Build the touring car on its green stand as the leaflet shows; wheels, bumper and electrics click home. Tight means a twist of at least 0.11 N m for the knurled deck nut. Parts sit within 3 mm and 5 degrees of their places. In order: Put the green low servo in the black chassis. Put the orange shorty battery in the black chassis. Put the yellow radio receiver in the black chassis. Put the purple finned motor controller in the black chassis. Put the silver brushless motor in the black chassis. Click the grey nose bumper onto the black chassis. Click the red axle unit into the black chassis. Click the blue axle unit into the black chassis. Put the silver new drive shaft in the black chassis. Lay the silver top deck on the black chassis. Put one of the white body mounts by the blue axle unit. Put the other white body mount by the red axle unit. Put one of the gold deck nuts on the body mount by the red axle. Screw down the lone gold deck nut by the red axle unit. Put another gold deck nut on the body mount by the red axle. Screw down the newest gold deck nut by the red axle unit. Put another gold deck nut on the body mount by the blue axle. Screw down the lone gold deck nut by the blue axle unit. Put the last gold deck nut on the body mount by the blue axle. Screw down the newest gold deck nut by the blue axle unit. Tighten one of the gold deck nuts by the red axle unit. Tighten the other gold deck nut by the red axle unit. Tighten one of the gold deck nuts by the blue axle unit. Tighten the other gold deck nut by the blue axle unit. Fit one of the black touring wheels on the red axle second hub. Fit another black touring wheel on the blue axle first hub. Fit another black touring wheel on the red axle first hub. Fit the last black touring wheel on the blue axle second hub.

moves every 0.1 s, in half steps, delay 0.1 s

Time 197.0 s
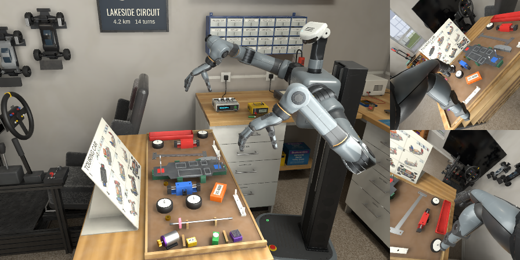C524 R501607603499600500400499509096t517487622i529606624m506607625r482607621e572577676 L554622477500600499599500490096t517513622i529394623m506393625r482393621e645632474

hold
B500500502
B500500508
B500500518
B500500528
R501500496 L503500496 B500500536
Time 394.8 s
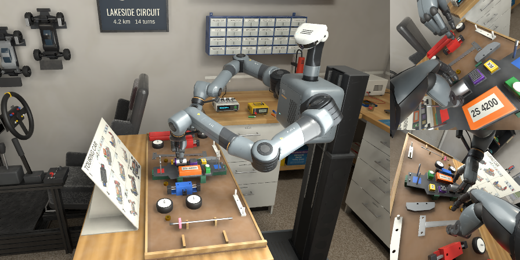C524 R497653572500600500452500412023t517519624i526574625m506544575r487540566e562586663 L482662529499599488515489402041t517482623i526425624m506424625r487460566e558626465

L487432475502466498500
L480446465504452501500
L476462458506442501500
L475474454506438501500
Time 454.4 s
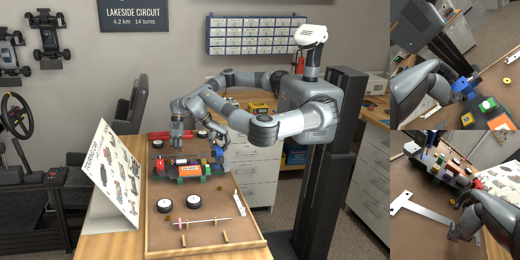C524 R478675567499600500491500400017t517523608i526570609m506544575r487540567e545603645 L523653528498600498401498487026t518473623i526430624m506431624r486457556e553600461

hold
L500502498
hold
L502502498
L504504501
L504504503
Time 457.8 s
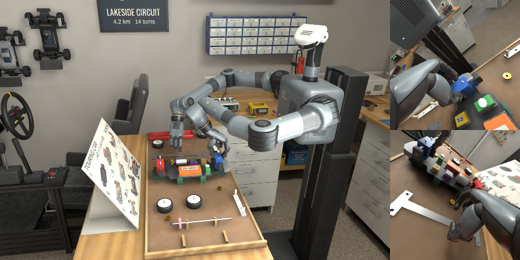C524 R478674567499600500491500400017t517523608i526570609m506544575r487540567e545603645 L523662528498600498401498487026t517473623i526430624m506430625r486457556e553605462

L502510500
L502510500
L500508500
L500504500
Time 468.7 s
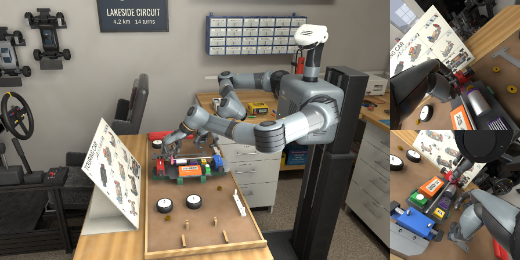C524 R511659542499600499401499485017t517523608i526570609m506544575r487540567e541605639 L473660522498600499599502510004t517464623i524444625m506444624r486457556e557603455

L504504499499500504500
L504502501499502504500
L504502501499502504500
L504502501499500504500t502489497m500503499
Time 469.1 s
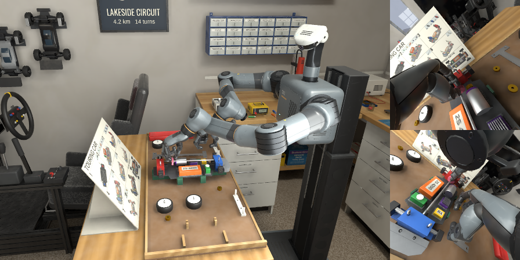C524 R511659543499600499401499485017t517523608i526570609m506544575r487540567e541605639 L474661522494600498599506509004t517464623i524444625m506444624r486457556e558604453

L504506501500498500500
L500510500501498496500
L498514500502500492500
L496516499502500490500
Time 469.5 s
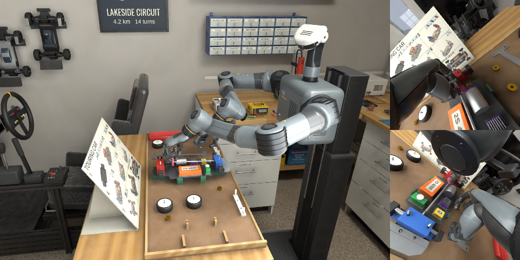C524 R511659542499600499401499485017t517523608i526570609m506544575r487540567e541605639 L474662522494600498599506510003t517464623i524444625m506444624r486457556e558605454

L496518499502500488500e492494511
L496518499502500488500
L496510501502500492500
hold
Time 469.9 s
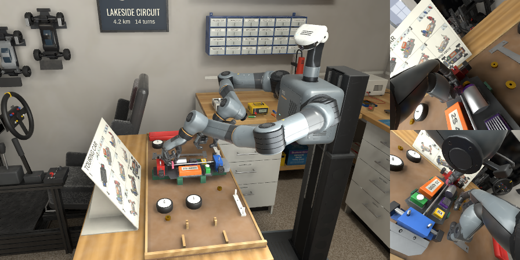C524 R511659542499600499401499485017t517523608i526570609m506544575r487540567e541605639 L473666522502600500600498510004t517464623i524444625m506444624r486457556e557604456

hold
hold
Lt501495498i500503499m500502499
Lt500499500i500500501m500501500
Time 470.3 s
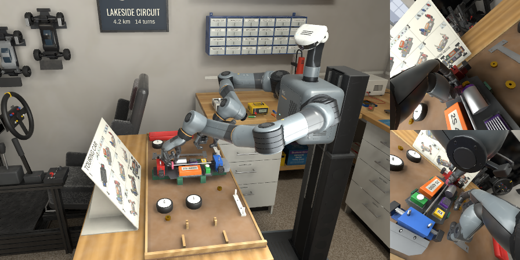C524 R511659542499600499401499484017t517523608i526570609m506544575r487540567e541605639 L473666522504600500599496510004t517464623i524444625m506444624r486457556e557605456

Lt500501500i500499500m500499500
Lt500501500i500498500m500498500
Lt500502500i500498499m500497500
R500500500 Lt500503500i500497500m500497500
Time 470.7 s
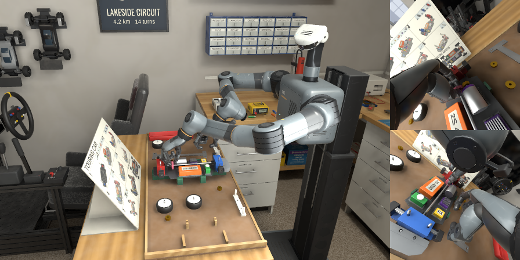C524 R511659542499600499401499485017t517523608i526570609m506544575r487540567e541605639 L473666522504600500599496510007t517466624i524443625m506443624r486457556e557605456

Lt500504500i500497500m500495500
Li500497500m500495500
Lt500501500m500495501
Lm500495501
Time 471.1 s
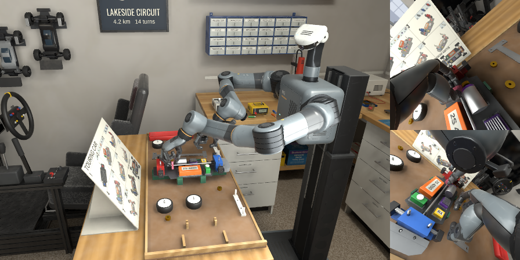C524 R511659542499600499401499485017t517523608i526570609m506544575r487540567e541605639 L473666522504600500599496510013t517469624i525439625m506441623r486457556e557605456

Lm500495502
hold
Lm500495502
Lm500495502
Lm500494502
L498494498
L498482498
R498496502500498500500 L499468496
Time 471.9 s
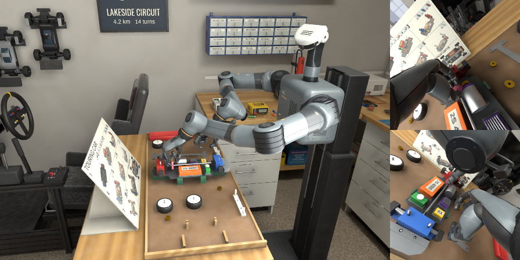C524 R511659542499600499401499485017t517523608i526570609m506544575r487540567e541605639 L474666522504600500599496510015t517469624i525438625m506438624r486457556e557604456

R495488503500496500500 L504456489m500499500
R488486508500486500500 L515452466i500499500m500502499r500502504
R478492518500474500500 L529456437500500502500m500503499r500501505
R466502526500460500500 L541466410r500501505
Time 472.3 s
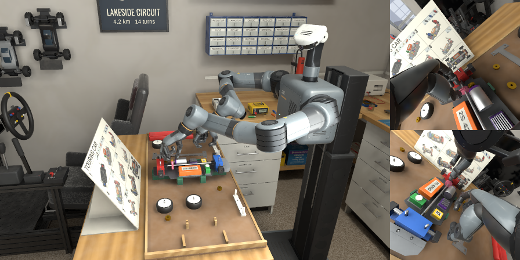C524 R509658543499600499402499480017t517523608i526570609m506544575r487540567e542604641 L475658518503600500599497510016t517469624i525438625m506435625r486458557e559601452

R456512534500446500500 L548472395500500502500r500501506e578468426
R449520539500438500500 L551478390r500501505e585464432
R447526542498436500500 L551482390500502502500r500501504e594464437
R446528544498438500500 L547490397r500500502
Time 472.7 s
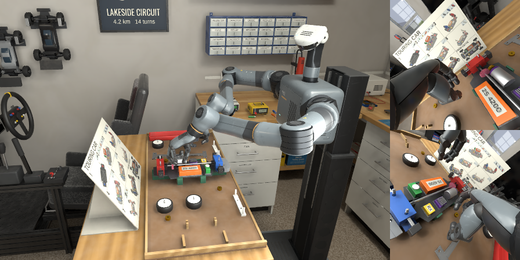C524 R499661551499600501420500440017t517523608i526570609m506544575r487540567e550599652 L486651494501600500599499510016t517469624i525437625m506437624r487460565e580593434

R445530542500438500500 L541502410498500500500
R445530540500440500500 L530510435r500500501
R445532540500442500500 L516516462500500500500
R449536539500444500500 L505518485
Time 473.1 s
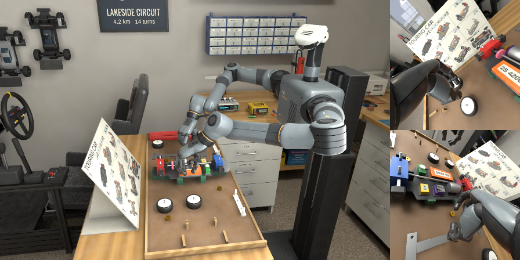C524 R489667559499600501449500414017t517523608i526570609m506544575r487540567e550596652 L493651478500600499600500510016t517469624i525437625m506437624r487460566e591590429

R457538532498448500500 L501510496
R467538524498456500500 L500504498
R481534514500472500500e485526474
R493524507500488500500
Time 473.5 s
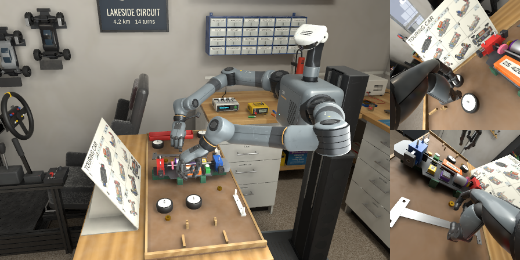C524 R479675566500600500484500401017t517523608i526570609m506544575r487540567e545602646 L494653476500600499600500509016t517469624i525437625m506437624r487460567e593590428

R500512502
hold
hold
hold
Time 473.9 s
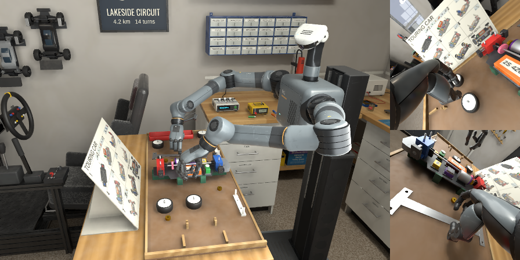C524 R478678567500600500490500401017t517523608i526570609m506544575r487540567e544604644 L494653476500600499600500509016t517469624i525437625m506437624r487460567e593590428

R500516502502498500500
R500530502
R500534500500498500500
R500526502
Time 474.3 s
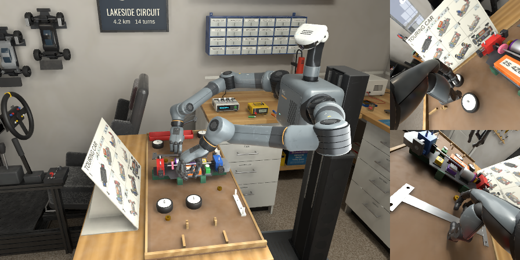C524 R478683567500600500491500400017t517523608i526570609m506544575r487540567e544606644 L494653476500600499600500509016t517469624i525437625m506437624r487460567e593590428

R500514500
R500504500
hold
Rt500503500i500498500
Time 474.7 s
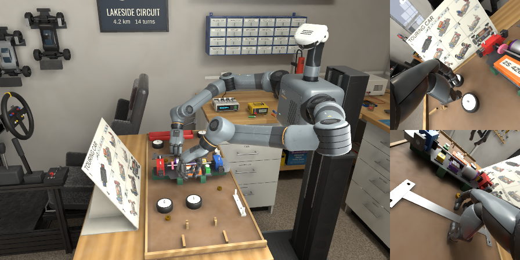C524 R478685567500600500491500400017t517523608i526569609m506544575r487540567e544608643 L494653476500600499600500509016t517469624i525437625m506437624r487460567e593590428

Rt500505500i500495500
hold
Ri500495500
Rt500502500i500495500
hold
